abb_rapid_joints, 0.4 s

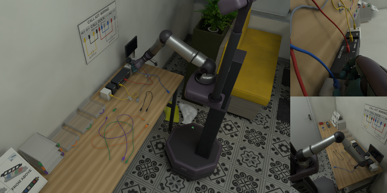R joints 6 70 -22 76 -82 -64 -8, 686 -62 865, 66 3 -75, -1 100 3, 13, tips 18 27 106, 17 67 108, 6 43 74, -10 40 66, -22 39 60. Torso joints 763. Base. Camera -123 1251 2112, 32 -62 -72, -88 -47 0
MoveAbsJ [6.0,70.3,-22.1,75.6,-82.2,-64.0,-8.2], vmax, fine, tool0;
g_MoveTo 13.2;
Set_thumb [17.7,26.9,106.3];
Set_index [17.5,66.9,108.2];
Set_middle [6.4,43.3,73.9];
Set_ring [-9.8,40.3,65.9];
Set_little [-21.7,38.8,59.8];
Set_torso [762.9];
Set_base [0.0,0.0,0.0];

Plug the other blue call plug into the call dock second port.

MoveAbsJ [5.7,60.6,-23.8,88.9,-85.1,-68.6,-13.0], vmax, fine, tool0;
g_MoveTo 13.4;
Set_thumb [17.7,26.5,106.4];
Set_index [17.5,67.3,108.2];
Set_middle [6.4,43.3,74.1];
Set_ring [-9.8,40.1,65.2];
Set_little [-21.6,38.6,59.8];
Set_base [0.3,-0.1,0.0];
